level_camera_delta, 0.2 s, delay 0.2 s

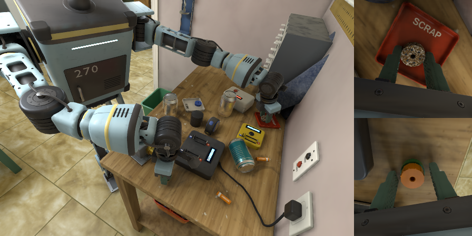R 1 544 295, 0 100 1, -20 1 -98, 49. L 462 538 601, 33 94 9, 24 1 -97, 35. Base. Camera 1464, 5 69 72, 100 -7 0

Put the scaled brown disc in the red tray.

R500501500500500500483 L500502500499500500511 B500500500
